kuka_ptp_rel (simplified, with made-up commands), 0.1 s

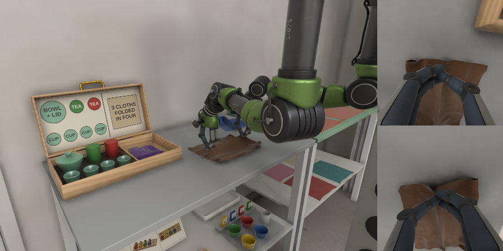R joints -18 -8 102 -13 -57 -159, 464 -115 898, -1 0 -100, -100 -1 1, 0, tips 0 -9 144, 12 2 146, -12 3 146. L joints -20 -8 103 -17 -58 -153, 458 109 899, -1 0 -100, 100 5 -1, 0, tips 0 2 142, 12 -1 145, -12 0 145. Torso joints 768. Base. Camera -192 709 1290, 75 -58 -32, -61 -79 -1

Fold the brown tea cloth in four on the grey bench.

R: PTP_REL {A1 -0.42, A2 0.08, A3 0.10, A4 -0.99, A5 -0.48, A6 0.86}
L: PTP_REL {A1 -0.04, A2 -0.14, A3 0.24, A4 -0.01, A5 -0.11, A6 0.01}
L: SET_middle({middle_x 0.0, middle_y -1.4, middle_z 0.8})
